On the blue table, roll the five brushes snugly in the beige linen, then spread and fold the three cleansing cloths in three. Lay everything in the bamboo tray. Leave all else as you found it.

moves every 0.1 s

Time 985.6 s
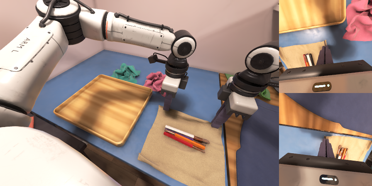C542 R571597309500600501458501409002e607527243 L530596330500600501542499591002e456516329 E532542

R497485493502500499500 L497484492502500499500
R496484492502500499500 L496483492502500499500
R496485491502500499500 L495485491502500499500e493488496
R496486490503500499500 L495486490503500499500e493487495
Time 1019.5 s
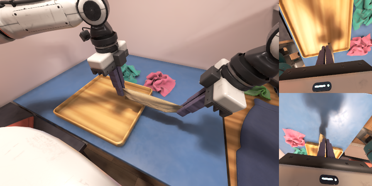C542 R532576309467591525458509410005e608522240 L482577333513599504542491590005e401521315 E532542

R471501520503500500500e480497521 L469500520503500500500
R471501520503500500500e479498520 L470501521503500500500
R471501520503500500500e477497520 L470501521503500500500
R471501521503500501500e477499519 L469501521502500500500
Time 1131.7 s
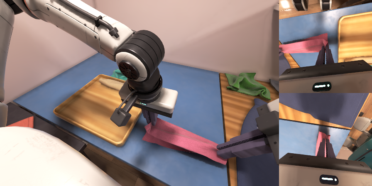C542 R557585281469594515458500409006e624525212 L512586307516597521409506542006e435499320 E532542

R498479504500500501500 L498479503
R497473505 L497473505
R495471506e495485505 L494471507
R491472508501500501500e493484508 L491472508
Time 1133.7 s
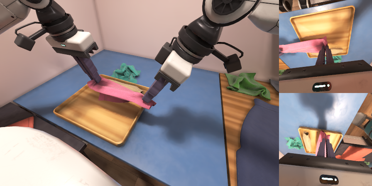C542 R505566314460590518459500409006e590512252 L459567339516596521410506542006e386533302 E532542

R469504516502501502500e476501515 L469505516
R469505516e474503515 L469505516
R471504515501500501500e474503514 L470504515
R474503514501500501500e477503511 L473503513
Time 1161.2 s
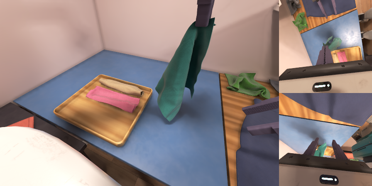C542 R575570296444579526458500409060e626532206 L536516322525594522448532421003e448475299 E532542

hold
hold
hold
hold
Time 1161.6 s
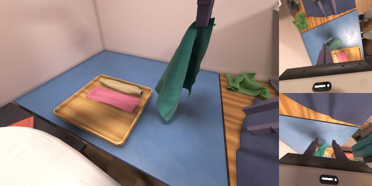C542 R575570296444579526458500409060e626532206 L536516322525594522448532421003e448475299 E532542

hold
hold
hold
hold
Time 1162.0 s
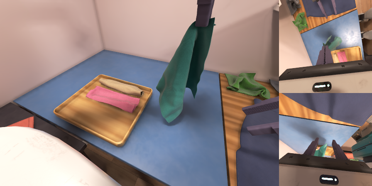C542 R575570296444579526458500409060e626532206 L536516322525594522448532421003e448475299 E532542

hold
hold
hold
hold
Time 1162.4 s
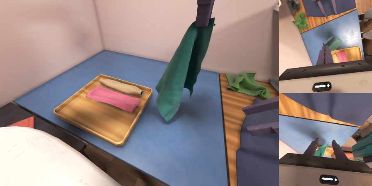C542 R575570296444579526458500409060e626532206 L536516322525594522448532421003e448475299 E532542

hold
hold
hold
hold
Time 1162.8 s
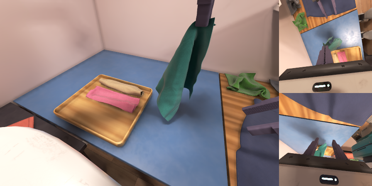C542 R575570296444579526458500409060e626532206 L536516322525594522448532421003e448475299 E532542

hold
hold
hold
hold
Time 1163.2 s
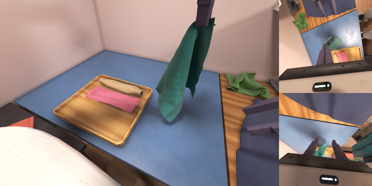C542 R575570296444579526458500409060e626532206 L536516322525594522448532421003e448475299 E532542

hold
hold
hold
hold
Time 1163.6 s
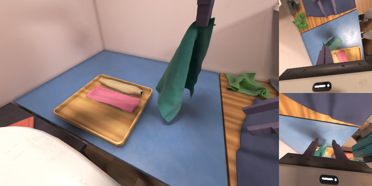C542 R575570296444579526458500409060e626532206 L536516322525594522448532421003e448475299 E532542

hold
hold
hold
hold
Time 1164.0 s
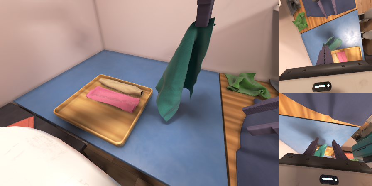C542 R575570296444579526458500409060e626532206 L536516322525594522448532421003e448475299 E532542

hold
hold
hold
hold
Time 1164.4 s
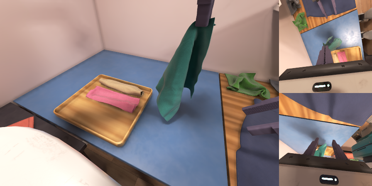C542 R575570296444579526458500409060e626532206 L536516322525594522448532421003e448475299 E532542

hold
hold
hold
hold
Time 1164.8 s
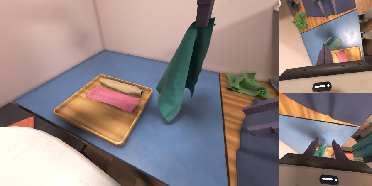C542 R575570296444579526458500409060e626532206 L536516322525594522448532421003e448475299 E532542

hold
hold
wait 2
R497500500501503500500
R494499500501506501496
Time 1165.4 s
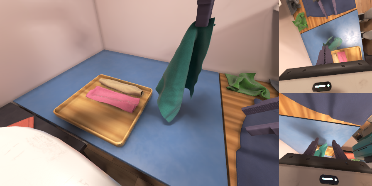C542 R574570296445578528455501411060e626532205 L536516322525594522448532421003e448475299 E532542

R490499501502509503500 L500500500
R487499502503511504493
R485498501504514504500
R484498500504515505497
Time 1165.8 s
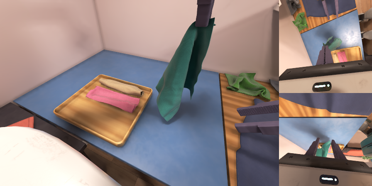C542 R568569296447574542439502421049e627533199 L536516322525594522448532421003e448475299 E532542

R483498500504515505500e501498481
R484498501504515505496e500496484
R484497502504515505500
R484498503504515504500
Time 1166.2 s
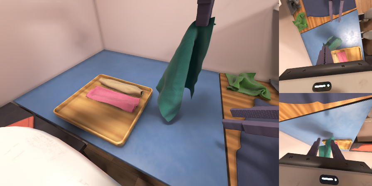C542 R561568297454567558422501437046e627531192 L536516322525594522448532421003e448475299 E532542

R484498506505515504500
R484497509505515504500
R484498511505515503500
R484498512505516502497
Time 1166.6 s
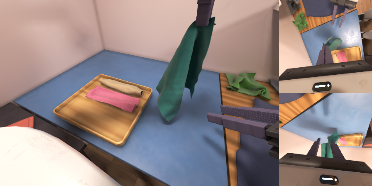C542 R554567301466560572410502457046e627529195 L536516322525594522448532421003e448475299 E532542

R485497513505516502500
R486496514506515503500
R487497513506515503500
R487497511505514502500e490498541
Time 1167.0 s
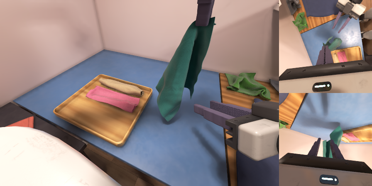C542 R547566307482553583402501479043e625529210 L536516322525594522448533421003e448475299 E532542

R490497509504510501500
R494498506502507501500
R497499503501504501500
hold
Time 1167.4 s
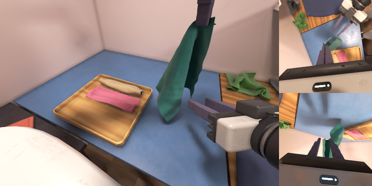C542 R545565309489550586401500488043e621528221 L536516322525594522448533421003e448475299 E532542

hold
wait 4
R500501502
R500502506
R499503510
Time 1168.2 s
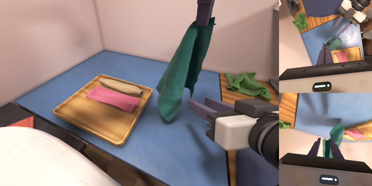C542 R545565310489550586401500488043e621529222 L536516322525594522448533421003e448475299 E532542

R498503513500500500497
R498503514
R498504514
R499503514
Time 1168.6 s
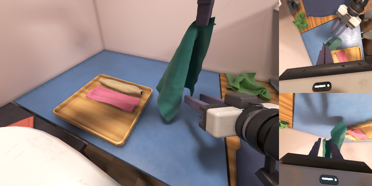C542 R544567316489550586401500488040e619530226 L536516322525594522448533421003e448475299 E532542

R499502513500500500495
R499502512
R498502510
R499501508
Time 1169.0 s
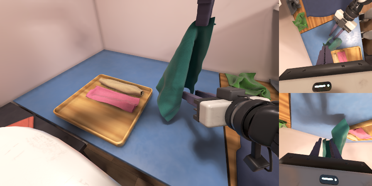C542 R543568321489550586401500488035e617531229 L536516322525594522448533421003e448475299 E532542

R500500506
R500500503
hold
hold
R500500500500500500494
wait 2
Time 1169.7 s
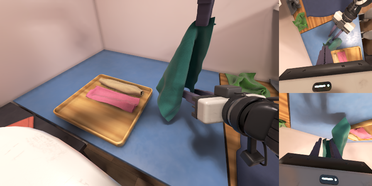C542 R543568323489550586401500488035e617531230 L536516322525594522448532421003e448475299 E532542

hold
hold
R500500500500500500494
hold
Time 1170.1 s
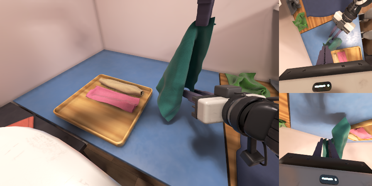C542 R543568323489550586401500488023e617531230 L536516322525594522448532421003e448475299 E532542

R500500500500500500494
hold
R500500500500500500494
hold
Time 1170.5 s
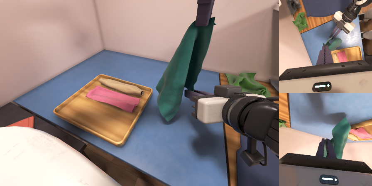C542 R543568323489550586401500488011e617531230 L536516322525594522448532421003e448475299 E532542

R500500500500500500497
hold
R500500500500500500497
hold
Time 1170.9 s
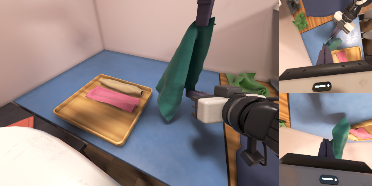C542 R543568323489550586401500488002e617531230 L536516322525594522448532421003e448475299 E532542

hold
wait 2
R502499497499498499504 L499500500
R504497495497495499500e504488488 L497501500500499500500
R506495492495492498500e507484481 L496501499499498500500
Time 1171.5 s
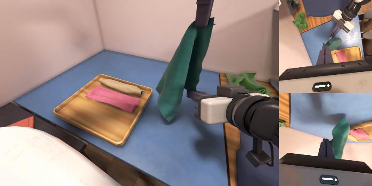C542 R544568322487552584401501484002e618529228 L535516322525594522448532421003e447475299 E532542

R509493490493490496500 L494501499499498500500
R511492488491489496500 L493502500499498501500
R512490487491488496500 L493502500499498501500
R513488487491488495500 L493502499499498501500
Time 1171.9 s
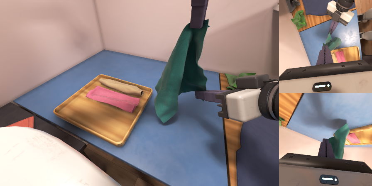C542 R549564317477563574405504468002e621521217 L533517322524595521451531419003e445475299 E532542

R514486487491488494500 L493502499499498501500
R515485487491488493500 L493503500499498501500
R515484487492487492500 L493504500500498501500
R515483488492488492500 L493504500500498501500
